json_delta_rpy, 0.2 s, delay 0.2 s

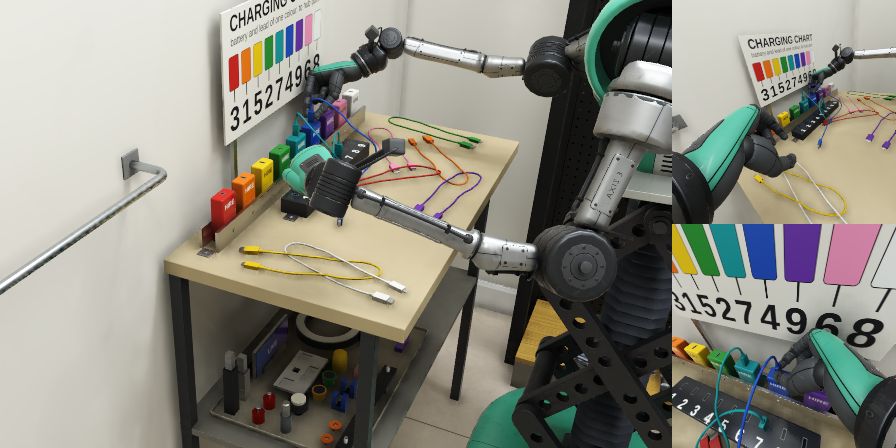R 677 -91 111, 5 64 -77, 99 6 11, 0, tips 17 38 124, 16 59 126, 7 45 63, -10 43 56, -22 42 51. L 457 303 164, 7 -61 -79, -79 45 -42, 14, tips 15 -26 125, 15 -67 125, 6 -44 75, -10 -40 66, -22 -39 59. Base. Camera 1 1328 744, 34 -80 -50, -91 -42 4

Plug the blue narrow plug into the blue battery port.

{"right": {"position": {"x": -1.4, "y": 1.5, "z": -1.6}}, "left": {"grip": 0.15}}
